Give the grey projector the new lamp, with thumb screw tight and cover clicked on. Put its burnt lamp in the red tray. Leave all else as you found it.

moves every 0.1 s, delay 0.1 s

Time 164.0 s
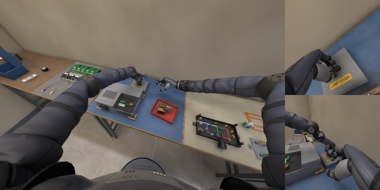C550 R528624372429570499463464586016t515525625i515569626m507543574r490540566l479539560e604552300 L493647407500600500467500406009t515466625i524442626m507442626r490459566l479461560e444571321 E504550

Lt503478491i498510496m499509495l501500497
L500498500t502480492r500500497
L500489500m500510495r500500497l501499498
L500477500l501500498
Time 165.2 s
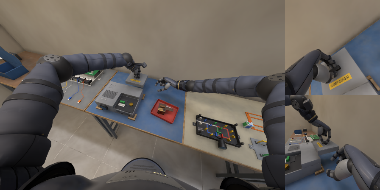C550 R528624372429570499463464586016t515525625i515569626m507543574r490540566l479539560e604552300 L488619395500600500467500405007t515464624i524443625m507443625r490459557l479459552e422548320 E504550

L483501449
L484501449r500499499
L484500450
L483500450e469497481
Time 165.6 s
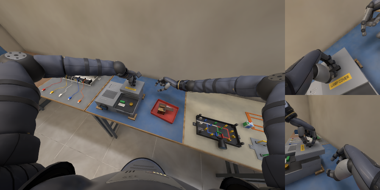C550 R528624372429570499463464586016t515525625i515569626m507543574r490540566l479539560e604552300 L481619373500600501467501405007t515464624i524443625m507443625r490458557l478458552e405544313 E504550

L484500452e474497482
L486502457e477500483
L490505468499499500500e484504488
L494507481e492505494
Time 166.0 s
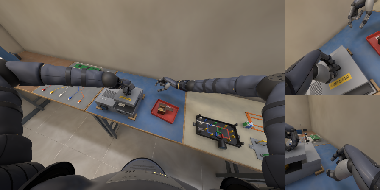C550 R528624372429570499463464586016t515525625i515569626m507543574r490540566l479539560e604552300 L475619355500600500467501405007t515464624i524443625m507443625r490457556l478458551e393543305 E504550

L497506492
L499503498
hold
hold
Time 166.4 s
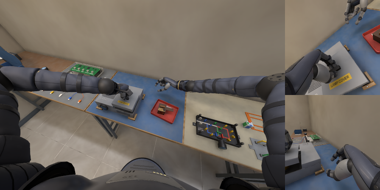C550 R528624372429570499463464586016t515525625i515569626m507543574r490540566l479539560e604552300 L473621347500600500468500405007t515464624i524443625m507443625r490457556l478458551e391545303 E504550

L500506500499500499500
L500513500498500498500
L500514501498499498500
L499513501
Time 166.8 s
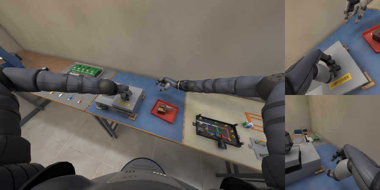C550 R528624372429570499463464586016t515525625i515569626m507543574r490540566l479539560e604552300 L473623347501600499468499405007t515464624i524443625m507443625r490457556l478458551e391547304 E504550

L499511502500500500500
L499510502
L500509501
L500509500
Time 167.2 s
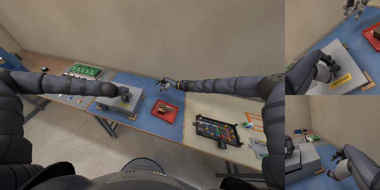C550 R528624372429570499463464586016t515525625i515569626m507543574r490540566l479539560e604552300 L472629348502600497469498405007t515464624i524443625m507443625r490457556l478458551e391550304 E504550

L500509500
L500508500
L500510498
L500513498e502504502
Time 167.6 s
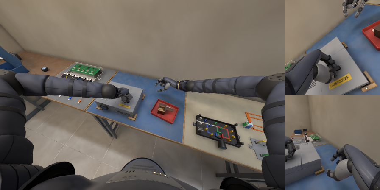C550 R528624372429570499463464586016t515525625i515569626m507543574r490540566l479539560e604552300 L472632349503600498469499405007t514465624i524443625m507443625r490457556l478458551e392552305 E504550

hold
hold
hold
L500508498
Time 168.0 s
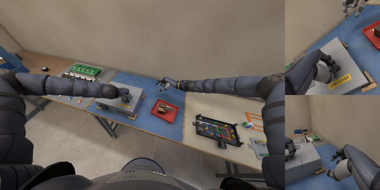C550 R528624372429570499463464586016t515525625i515569626m507543574r490540566l479539560e604552301 L472632349503600499469500405007t514465624i524443625m507443625r490457556l478458551e392551305 E504550

L500504498
L500500498
L500497498
L501496498
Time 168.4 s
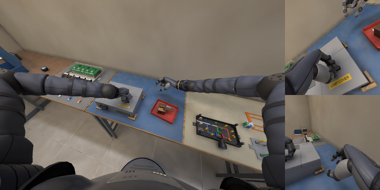C550 R528624372429570499463464586016t515525625i515569626m507543574r490540566l479539560e604552300 L472632348503600498469499405007t514465624i524443625m507443625r490457556l478458551e392551304 E504550

hold
hold
L500499499
hold
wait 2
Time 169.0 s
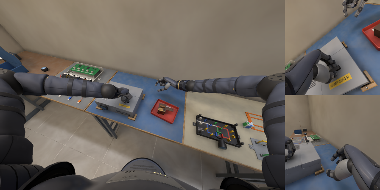C550 R528624372429570499463464586016t515525625i515569626m507543574r490540566l479539560e604552300 L472632348502600498469498405007t514464624i524443625m507442625r490457556l478458551e392551304 E504550

L500499499
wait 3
Lt502486496i498507498m499507497
Lt500496499i500502499m500502499
Lt500501500i500499500m500499500
Lt500502500i500498500m500498500
L500500500t500503500i500497500m500497500
Lt500504500i500496500m500495500r500500501
Lt500509500i500490500m500490500r500501504l500502504
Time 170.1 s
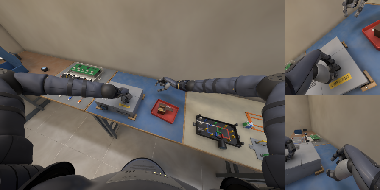C550 R528624372429570499463464586016t515525625i515569626m507543574r490540566l479539560e604552300 L472632348502600498469498405012t514467624i524440625m507440625r490457556l478458551e392551304 E504550

Ll500501503
Lt501506500m499494500r500502506l501503504
Lr500501505l501502503
Lm499498500r500501505l501501503
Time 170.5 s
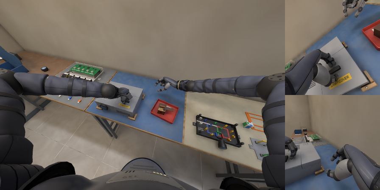C550 R528624372429570499463464586016t515525625i515569626m507543574r490540566l479539560e604552300 L472632348502600497469498405029t514475624i524430626m507431625r490459561l478460555e392551304 E504550

Lr500500502
L500498499r500500502l500500501
L500489499m500501500l500500501
L499479500501500499500l500500501
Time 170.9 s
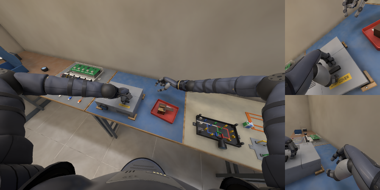C550 R528624372429570499463464586016t515525625i515569626m507543574r490540566l479539560e604552300 L472632348502600497469498405031t515476624i524430626m506429625r490460565l479461558e392551304 E504550

L492474506505499496500l500499501
L484473513510498493500
L476474519515498489500
L471476523518497486500
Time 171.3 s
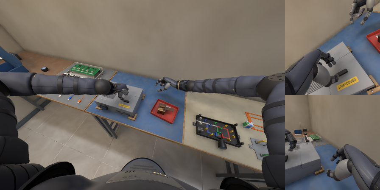C550 R528624372429570499463464586016t515525625i515569626m507543574r490540566l479539560e604552300 L469621352508600506470508405031t515476624i524430626m506430625r490460566l478461559e385548299 E504550

L469476525519497485500
L470477525520497485500e477513465
L472479524519497486500
L475481521516497488500
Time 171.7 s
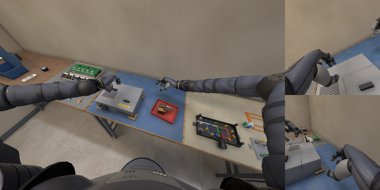C550 R528623372429570499463464586016t515525625i515569626m507543574r490540566l479539560e604552300 L457610364528590534480540411031t515476624i524430626m506430625r490460566l478461559e374554283 E504550

L481486515512498491500
L487491510508499494500
L494496505504499497500
hold
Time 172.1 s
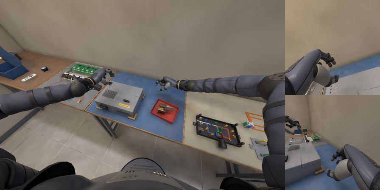C550 R528623372429570499463464586016t515525625i515569626m507543574r490540566l479539560e604551300 L449603371538578549488557419031t515476624i524430626m506430625r490460566l478461559e370558275 E504550

L501500500501500500500
hold
hold
hold
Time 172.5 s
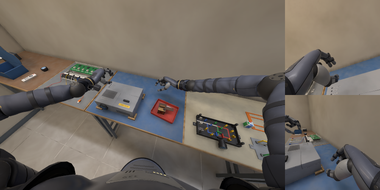C550 R528623372429570499463464586016t515525625i515569626m507543574r490540566l479539560e604551300 L448602372539576552490560420031t515476624i524430626m506430625r490460566l478461559e369559275 E504550

hold
hold
hold
hold
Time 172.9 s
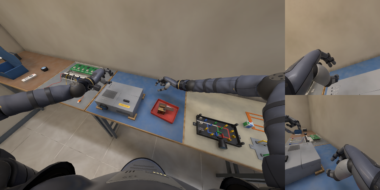C550 R528623372429570499463464586016t515525625i515569626m507543574r490540566l479539560e604551300 L448602372539576552490560420031t515476624i524430626m506430625r490460566l478461559e369559275 E504550

hold
hold
